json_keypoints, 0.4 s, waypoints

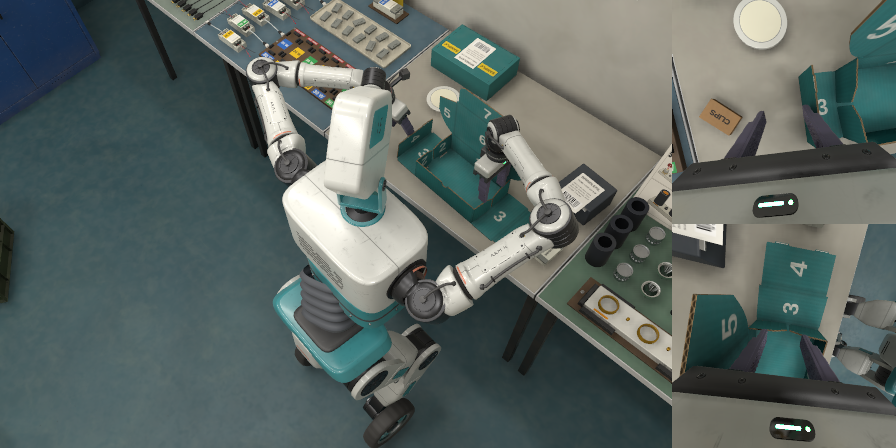R 467 -58 80, 2 -1 -100, -100 -3 -2, 62. L 452 286 49, 32 -10 -94, 1 -99 11, 69. Base. Camera -377 -614 1556, 27 44 -86, 77 -63 -9
{"right": {"points": [465.3, -56.4, 200.3, 508.1, -56.7, 81.0, 426.4, -59.3, 79.7]}, "left": {"points": [413.7, 298.2, 162.5, 452.5, 242.1, 54.2, 451.7, 330.7, 44.6]}, "base": [0.0, 0.0, 0.000]}

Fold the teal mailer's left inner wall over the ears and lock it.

{"right": {"points": [467.4, -56.5, 185.5, 507.6, -55.1, 65.4, 427.0, -58.2, 65.5]}, "left": {"points": [405.9, 288.4, 179.6, 453.3, 214.7, 86.2, 452.5, 300.5, 60.9]}, "base": [0.0, -0.1, 0.000]}
